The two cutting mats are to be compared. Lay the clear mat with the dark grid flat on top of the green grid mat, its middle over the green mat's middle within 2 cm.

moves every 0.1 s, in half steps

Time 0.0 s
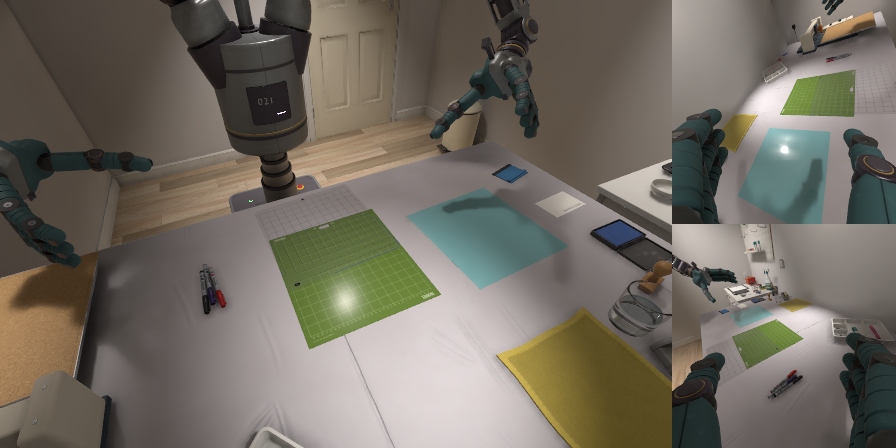C542 R384590370594532487483509402202t500381732i537616735m500616735r463616735e315480457 L587598448452541422434541563202t500620732i537383734m500383734r463383734e577482573

R499496502 L499496502
Lt500487506i500507503m500507503r500507503
Lt500440517i500522509m500522509r500522509
Lt500389511i500571516m500571516r500571516
Lt500354483i500586512m500586512r500586512
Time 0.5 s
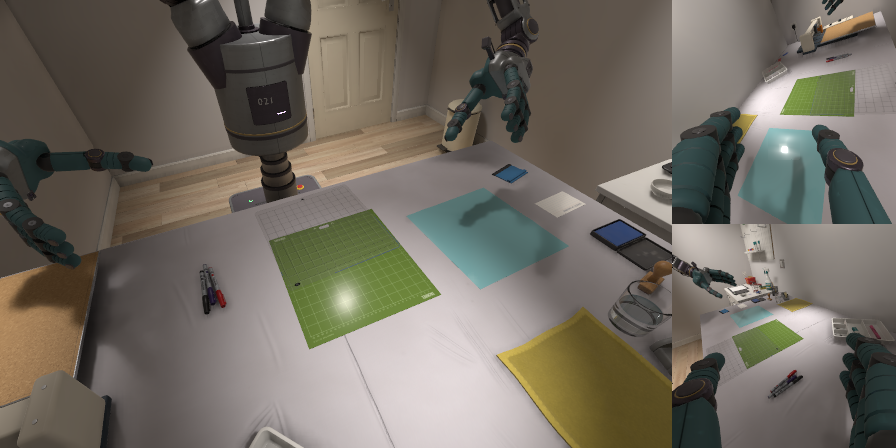C542 R384590370594533487483510402202t500381732i537616735m500616735r463616735e315480457 L587597448452541423434541563088t500545749i537428749m500428749r463428749e577482573

Lt500372462i500578502m500578502r500578502
Li500541498m500541498r500541498
Lt500459474i500513498r500513498
Lt500467477i500504500m500527497r500504500
Lt500474482m500526498
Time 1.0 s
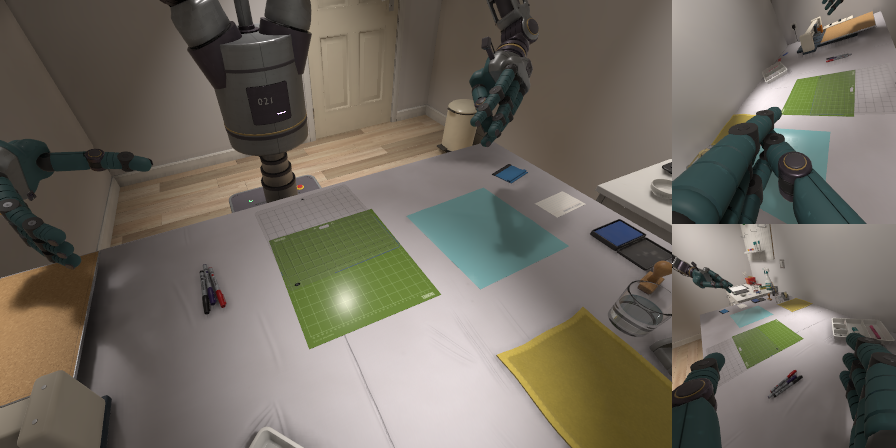C542 R384590370594532487483510402202t500381732i537616735m500616735r463616735e315480457 L587597448452541422434541563000t500471731i537484749m500451753r463484749e577482573

Rt500512505i500494503m500494503r500494503 Lt500473479m500532497
Rt500550516i500470511m500470511r500470511 Lt500474479m500531497
Rt500602513i500436516m500436516r500436516 Lt500473478
Rt500640489i500418511m500418511r500418511 Lt500472476m500533496
Rt500636461i500430503m500430503r500430503 Lt500473477m500534496
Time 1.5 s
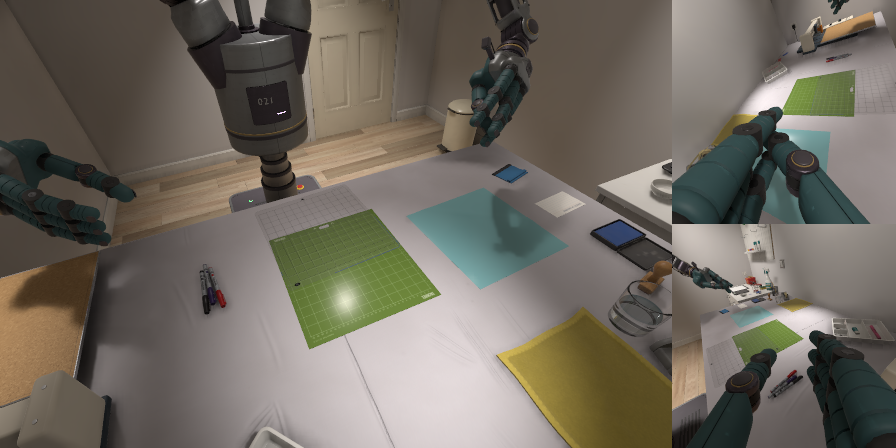C542 R384590370594532487483510402020t500496744i537544751m500544751r463544751e315480457 L587597448452541422434541563000t500472730i537485749m500453753r463485749e577482573

Ri500461499m500461499r500461499 Lt500472475m500527498
Ri500482498r500482498 Lt500473476m500522499
Rt500534476i500492499m500477498r500492499 Lt500475477m500527498
Rt500531477i500495499m500472498r500495499 Lt500473475
R508500501497500501500t500528478m500472498 L492500499499502497500t500469472m500516499
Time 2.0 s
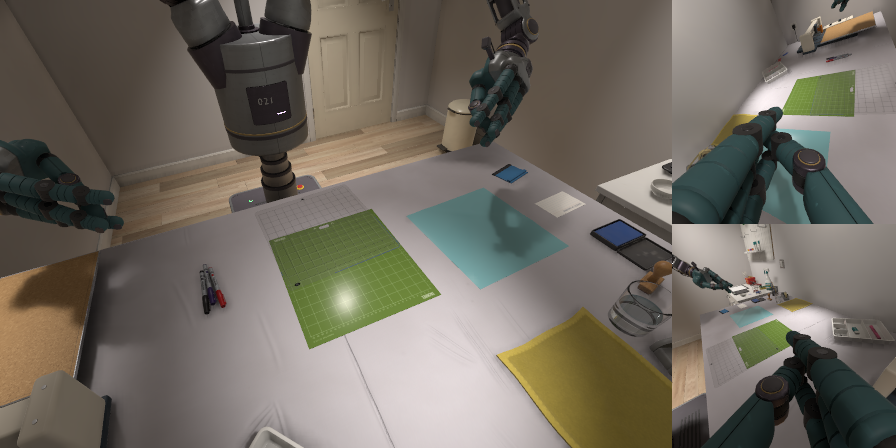C542 R384591370594533486483509402000t500531730i537515749m500553753r463515749e315480457 L587598448452541423434541563000t500474729i537485749m500452753r463485749e577482573

R520504498494498504500t500527478m500471498 L482504497498504495500t500470474m500526498
R542512494491494507500t500528476m500467497 L463510489498506490500m500517499
R564520488485492511500t500527476m500473497 L444518483496510485500t500469474m500526498
R583528483478490515500t500528475m500474499 L425524477495514481500m500517499
R595532482475490518500t500528474m500477499 L415530474497518477500m500526498
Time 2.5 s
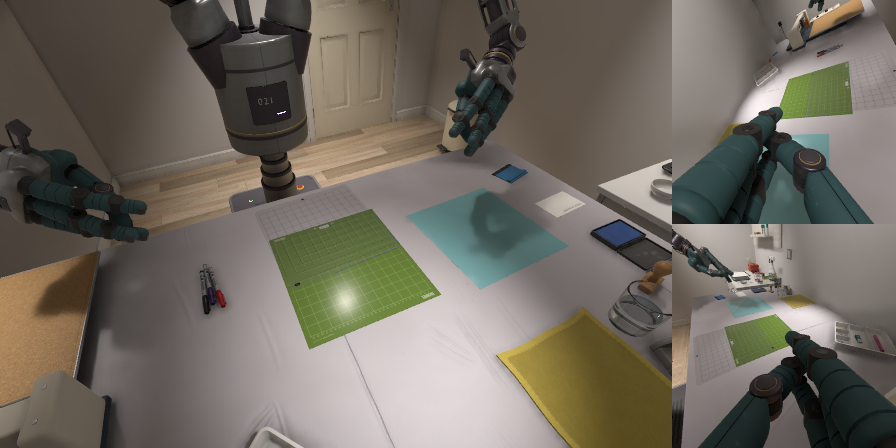C542 R399597367592538488489495401000t500533727i537514749m500554752r463514749e321480453 L574603443450544425445551567000t500474729i537485749m500451753r463486749e577481571

R601532482475490518500t500528473m500475499 L410530472495518476500t500470475m500517499
R601534482474490519500t500521479m500472499 L408532471495518476500t500469474m500526498
R601538482472490519500t500525476m500474499 L410532472495518476500t500470475m500517499
R602538481472490519500t500524477 L410532470496518474500t500469474m500526498
R602538481472492519500m500483500 L410534472496518474500t500470475m500517499
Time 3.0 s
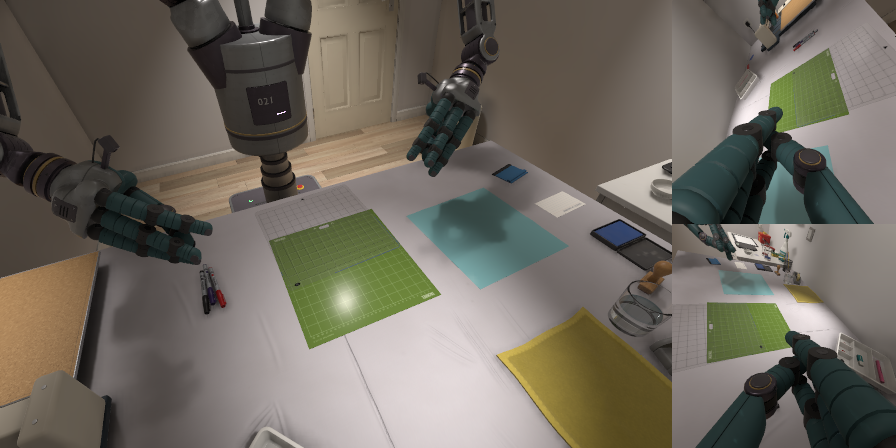C542 R427608361587549488503471404000t500530726i537514749m500552753r463514749e334482447 L549613435449552432470564571000t500474729i537486749m500451753r463486749e575482565

R599536482472492520500t500527476 L410534472493520475500t500469474m500526498
R598540483473490521500t500525478e567512476 L412536473495520476500t500470475m500518499
R601540482474490519500e571518476 L410536472495518476500t500469474m500527498
R601544482472492519500t500526478m500483500e569524477 L410538472496518474500t500470475m500518499
R597544481471492518500t500525479 L411542475494518473500t500469474m500526498
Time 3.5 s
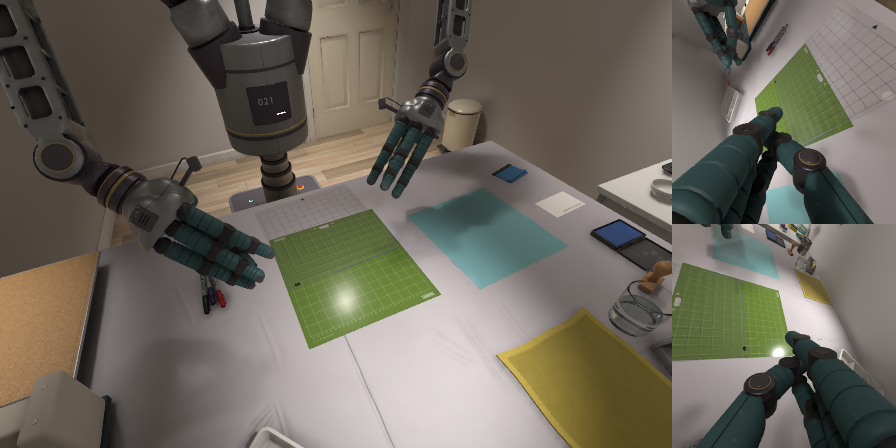C542 R453620356579558483519450415000t500531726i537514749m500553753r463514749e350487441 L526624427450560437499572570000t500474729i537486749m500451753r463486749e574487556

R595544482472492519500 L412542473494518473500t500470475m500517499
R596548485472490519500t500525479m500482500 L413544474495518476500t500469474m500526498
R596550485472490519500t500524481 L415546475495516476500t500470475m500517499
R590554484472492519500m500481499 L419552476495516476500t500469474m500527498
R582556485473492517500m500482499 L424554478495516476500t500470475m500518499
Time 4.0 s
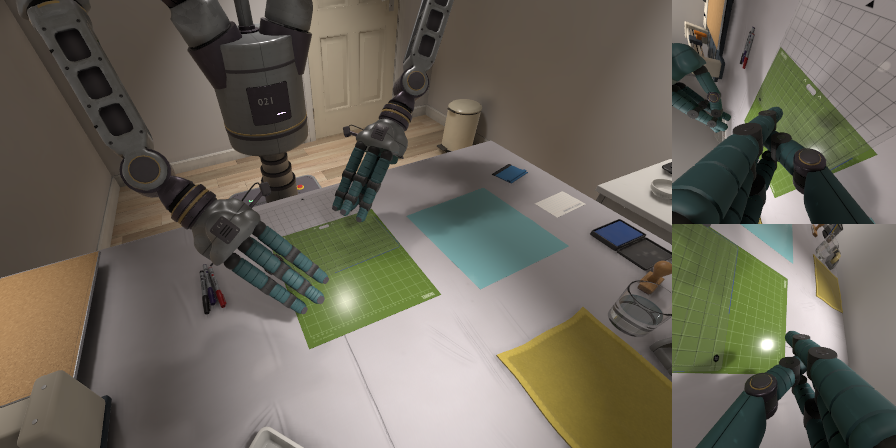C542 R478635351572566477536437432000t500530727i537514749m500555753r463514749e368497436 L504638420455568442526572564000t500474729i537486749m500451753r463486749e572497544

R575558487474492515500t500524482m500480498 L434554482494516478500t500469474m500527498
R559556490477494514500m500479498 L447552486495514481500t500470475m500517499
R540552493479496513500t500525481m500482497 L463550491496512483500t500469474m500526498
R523540497486498507500t500520484m500477497 L478538495498508488500t500470475m500517499
R509528499t500519484m500476498 L489526500t500469474m500527498
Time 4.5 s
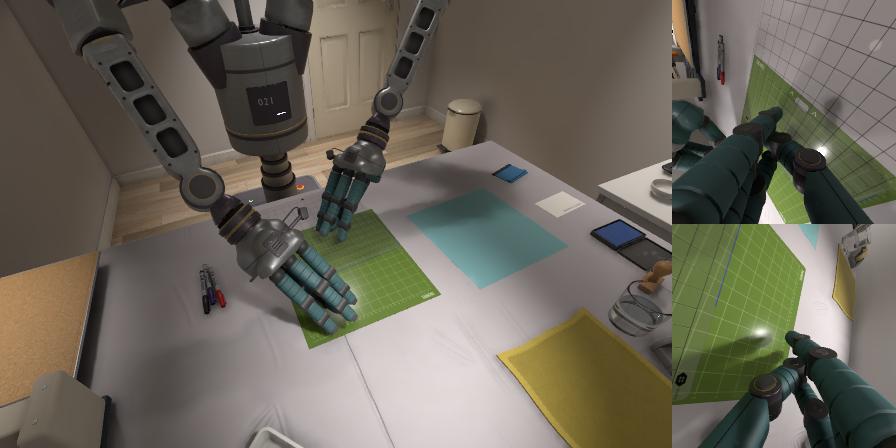C542 R491650349567569471547431445000t500538723i537514749m500555751r463514749e379511435 L493651416459572444543569558000t500474729i537486749m500451753r463486749e568508533

R500514500t500515486m500475499 L497514503t500470475m500518499
R497502501498502499500t500518483m500472498 Lt500469474m500527498
Rm500475499 Lt500470475m500517499
Rt500516485m500474499 Lt500469474m500526498
Rt500518483m500475500 Lt500470475m500517499
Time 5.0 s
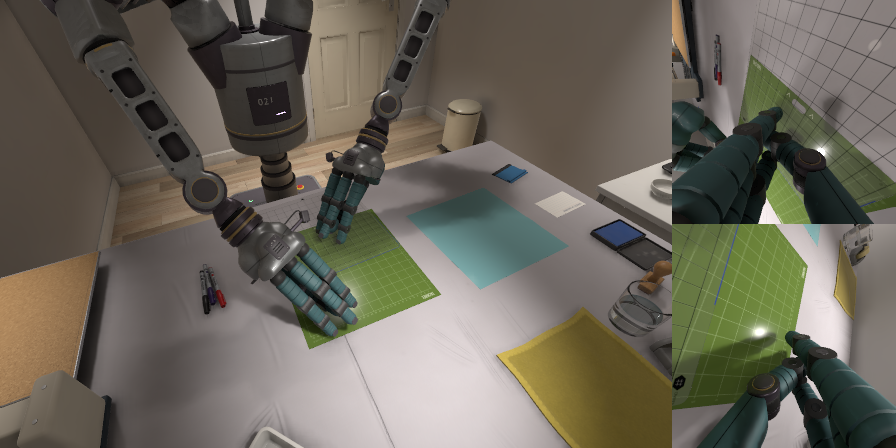C542 R491651349566568470546431445000t500537723i537514749m500554751r463514749e378514435 L493653416459572445543569558000t500474729i537486749m500451753r463486749e567510532

Rt500516485 Lt500469474m500527498
Rt500520482m500476500 Lt500470475m500518499
R498494504m500477500 L499494502t500469474m500527498
R498492504t500518484m500478500 Lt500470475m500518499
Rt500520483m500478499 L499494502m500527498
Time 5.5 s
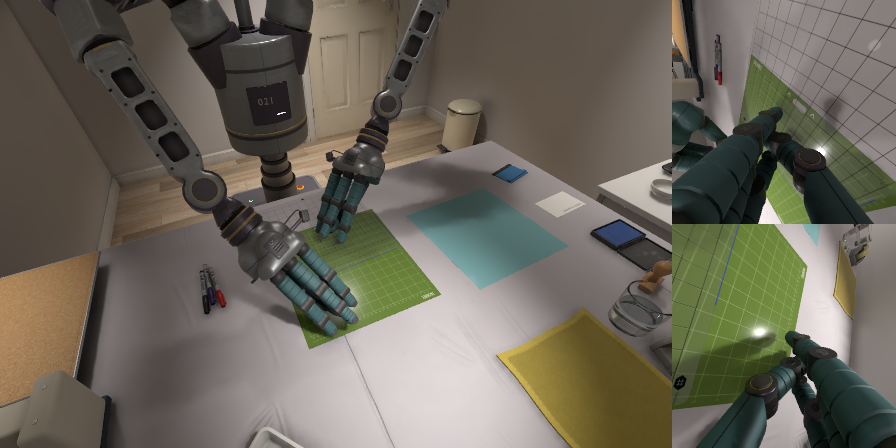C542 R491651349566568470546431445000t500533725i537514749m500556753r463514749e377514435 L493652416459572445543569558000t500474729i537486749m500451753r463486749e567510532

Rt500526478 Lt500469474m500518499
Rt500520485m500478498 Lm500527498
R499498502t500521483 L499498502m500517499
R499506502t500519485m500476498 L498504504m500527498
R500512500t500520484m500475498 L498510504m500517499
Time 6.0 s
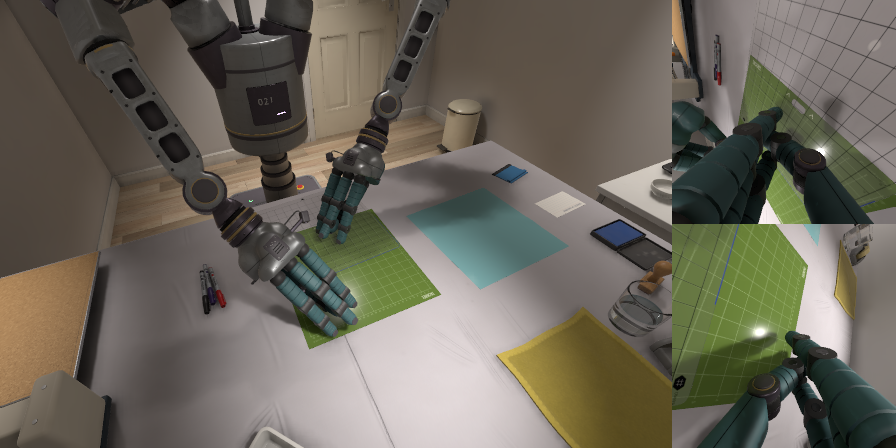C542 R491652349566568470546431445000t500537723i537514749m500555752r463514749e378514435 L493653417459572445543569558000t500474729i537486749m500451753r463486749e567510532

R500514500t500515487 L499514502m500527498
R500512500t500517485m500475499 L499512502m500517499
R497510501t500523480m500473499 L498508504m500527498
R497510501t500520485m500472499 L497506503t500468475m500519499
Rt500522484 L497506501t500467475i500501499m500530498r500501499
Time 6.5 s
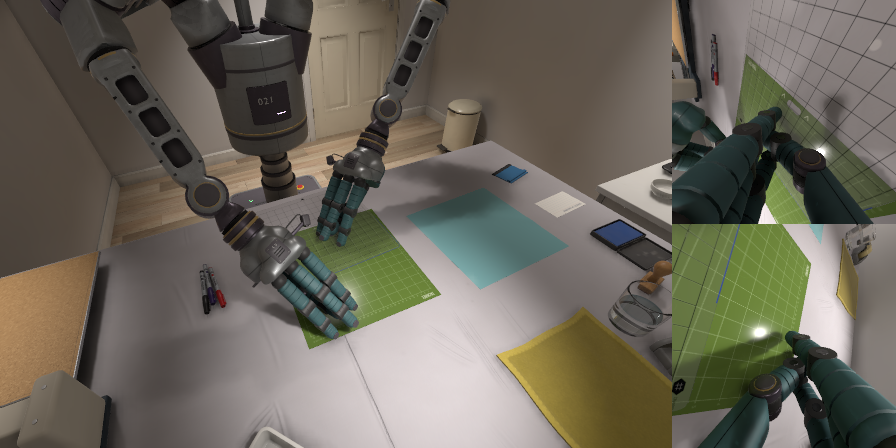C542 R491654349567568469546430445000t500538723i537514749m500557752r463516749e378517435 L493655417458572444543570558000t500473729i537484749m500450753r463484749e568513533

Rt500520486m500469498 L497506501500500500500t500467477m500521499
Lt500466476m500532497
R499506502t500523483m500467498r500498499 Lt500468478i500503499m500522499
Rt500524482m500466498 Lt500471480m500535497r500503499
Rt500522484 Lt500470478i500504499
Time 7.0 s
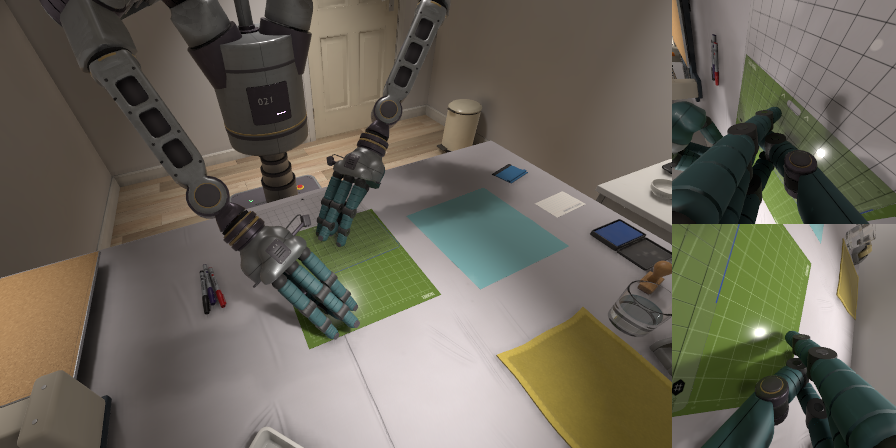C542 R491654349567568469546430445000t500541723i537514749m500560752r463516749e377518435 L493656417458571444543570557000t500467728i537483749m500446753r463484749e568514533

Rr500497499 L498504499t500469477r500503499
R497506501t500520485r500496499 L501502492t500470478i500504499m500538497r500504499
Rm500463499r500495499 L509502480t500472480i500504499
R497508501r500494499 L520504459t500472479i500504499
Rt500521485m500462499 L527504442t500472480m500540496r500503500
